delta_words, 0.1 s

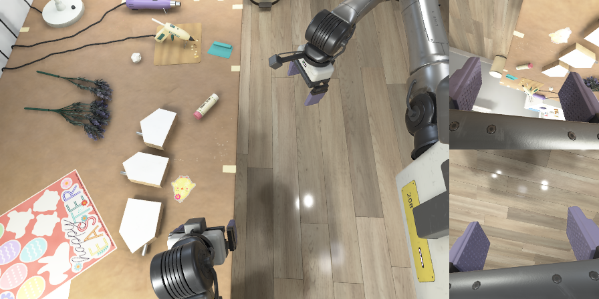R 154 697 497, -16 98 -7, -34 1 94, 94. L -85 643 110, 9 88 47, -99 13 -6, 94. Camera 1676, -7 91 41, 100 8 0

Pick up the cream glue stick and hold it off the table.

R up 1 tipaway 0 L down 11
